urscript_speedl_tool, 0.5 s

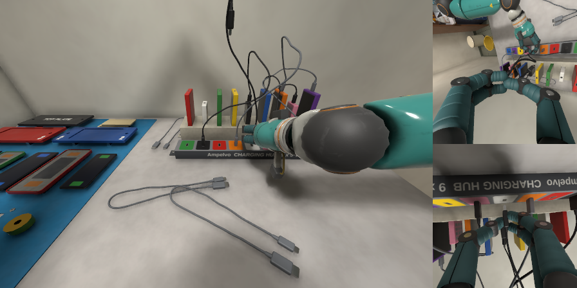R 104 190 344, -13 46 88, -99 -4 -12, 1, tips 0 -8 145, 12 11 146, -12 10 147. L 35 -131 316, 61 79 1, -77 59 24, 0, tips 0 6 130, 12 -4 131, -12 -4 131. Base. Head 0 33. Camera 261, 0 54 84, 100 0 0

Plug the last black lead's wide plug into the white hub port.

speedl(in_tool([0.001, 0.000, 0.002, 0.00, 0.00, 0.01]), a=5) # right
rq_move(255) # right
set_thumb([0.000, 0.000, 0.000]) # right
set_index([0.000, 0.000, 0.000]) # right
set_middle([0.000, -0.003, -0.003]) # right
speedl(in_tool([0.016, 0.091, 0.017, -0.06, 0.00, -1.49]), a=5) # left
rq_move(255) # left
set_thumb([0.000, 0.000, 0.000]) # left
set_index([0.000, 0.000, 0.000]) # left
set_middle([0.000, 0.000, 0.000]) # left
set_base([0.000, 0.000, 0.000])
set_head([0.00, 0.00])
